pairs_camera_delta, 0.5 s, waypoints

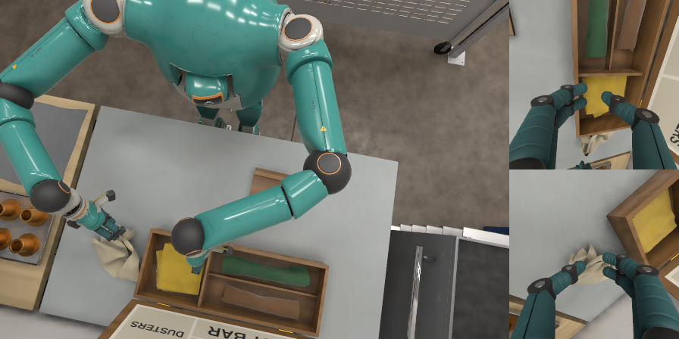R -408 165 824, 16 45 88, 67 60 -43, 24, tips 0 -21 146, 12 20 147, -12 20 146. L -139 226 768, -5 40 91, -19 89 -41, 20, tips 0 19 145, 12 -18 147, -12 -18 147. Base. Camera 1804, 0 -17 -99

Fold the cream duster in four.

R: position x=-9 y=-1 z=+26 rotation rx=-2.1 ry=+11.2 rz=+18.0 grip=+1 thumb thumb_x=+0 thumb_y=+0 thumb_z=-1 index index_x=+0 index_y=+1 index_z=+0 middle middle_x=+0 middle_y=+1 middle_z=+0 | L: position x=+0 y=+0 z=+1 grip=-1 thumb thumb_x=+0 thumb_y=+0 thumb_z=+0 index index_x=+0 index_y=+0 index_z=+0 middle middle_x=+0 middle_y=+1 middle_z=+0 | base forward=+0 left=+0 turn_left=+0.0
